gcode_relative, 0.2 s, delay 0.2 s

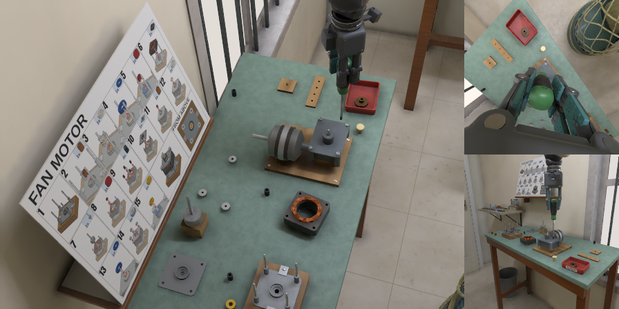R 632 -165 260, -1 -2 -100, -57 82 -1, 31. Camera 446 786 1278, 27 -53 -80, -93 -34 -9

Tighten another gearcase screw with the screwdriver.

G91 G1 X8.7 Y-0.6 Z0.0 A0.0 B0.0 C21.4 S20.0
